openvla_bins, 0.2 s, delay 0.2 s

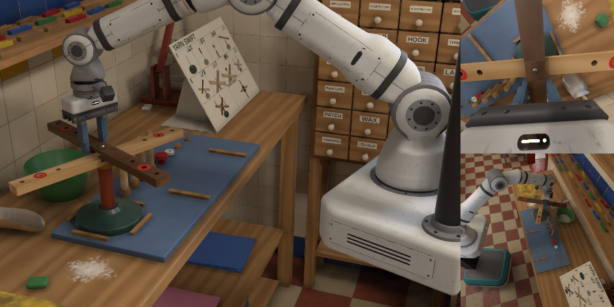R -299 -17 1370, 1 91 41, -72 29 -63, 34. Base. Camera 1539, -1 -91 -41

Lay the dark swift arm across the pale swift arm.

128 129 128 128 128 128 1 128 128 128
